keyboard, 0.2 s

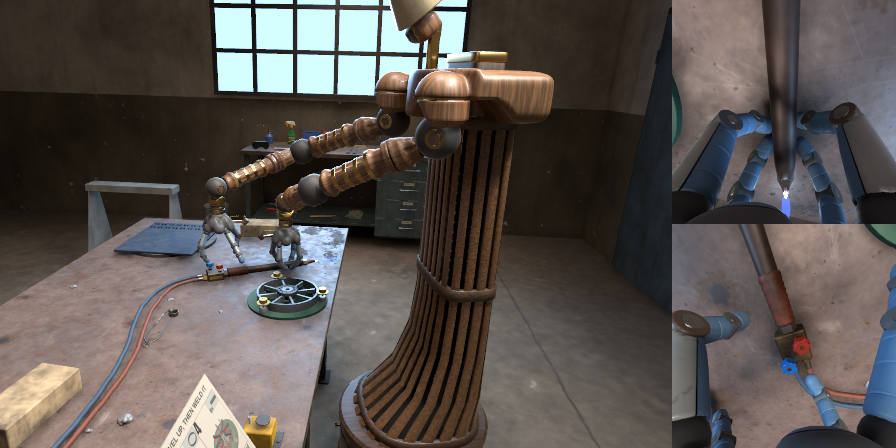R -457 723 1783, 0 100 0, -67 1 -74, 114, tips 0 -73 179, 146 0 157, 0 61 179, -142 0 161. L -193 801 1875, 2 100 1, -91 1 42, 35, tips 0 30 177, 24 -6 176, 5 -25 176, -27 5 175. Base. Camera 1571, 1 31 95, 100 -3 0

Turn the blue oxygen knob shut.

R> a10 s2 q11 x20 thumb 0 8 0 middle 0 -7 0 L> x15
